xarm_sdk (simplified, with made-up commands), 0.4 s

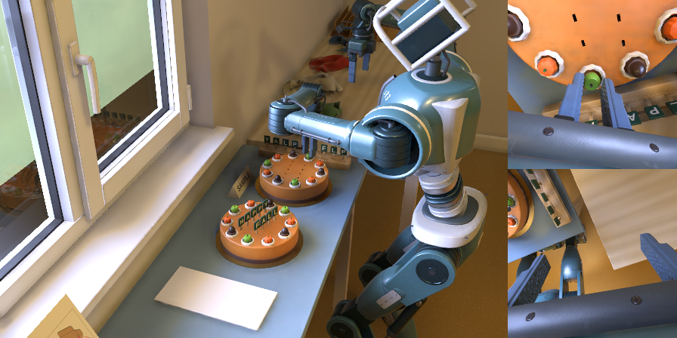R 338 -319 304, 0 0 -100, 0 -100 0, 110. L 413 -112 89, 0 -1 -100, 94 -34 0, 22. Base. Camera -308 1497 1070, 43 -74 -51, -87 -50 -1
right.set_servo_cartesian([338.5, -319.1, 304.0, -180.0, 0.0, 0.0])
right.set_gripper_position(850)
left.set_servo_cartesian([412.7, -111.5, 88.5, 179.8, 0.3, 70.1])
left.set_gripper_position(168)
base.move(0.0, 0.0, 0.0)

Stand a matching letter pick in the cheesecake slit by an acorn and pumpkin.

right.set_servo_cartesian([338.4, -319.0, 304.2, -180.0, 0.0, 0.0])
left.set_servo_cartesian([420.4, -85.1, 128.8, 179.7, 0.3, 59.7])
left.set_gripper_position(135)
